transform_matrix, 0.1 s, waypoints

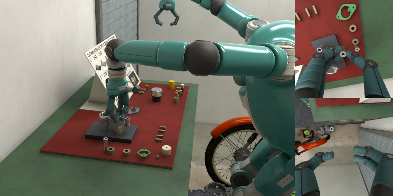R 540 -526 297, 1 0 -100, 100 1 1, 42, tips 0 -30 129, 12 29 130, -12 29 130. L 583 321 127, 1 0 -100, 33 95 0, 7, tips 0 13 145, 12 -11 147, -12 -11 147. Base. Camera 303 1259 610, 17 -91 -39, -98 -19 2
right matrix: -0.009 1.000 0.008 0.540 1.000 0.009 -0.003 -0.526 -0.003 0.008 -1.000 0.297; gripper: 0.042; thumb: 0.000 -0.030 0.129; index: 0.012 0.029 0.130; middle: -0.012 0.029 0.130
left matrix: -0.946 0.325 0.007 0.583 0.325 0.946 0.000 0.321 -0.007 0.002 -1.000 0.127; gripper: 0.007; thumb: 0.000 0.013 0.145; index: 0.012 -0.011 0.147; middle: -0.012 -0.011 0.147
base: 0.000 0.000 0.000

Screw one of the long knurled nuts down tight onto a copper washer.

right matrix: 0.001 1.000 0.003 0.540 1.000 -0.001 0.007 -0.525 0.007 0.003 -1.000 0.298; gripper: 0.041
left matrix: -0.997 -0.072 0.006 0.589 -0.072 0.997 -0.005 0.298 -0.006 -0.005 -1.000 0.137; gripper: 0.000; thumb: 0.000 0.009 0.144; index: 0.012 -0.007 0.145; middle: -0.012 -0.007 0.146
base: 0.001 0.000 0.000
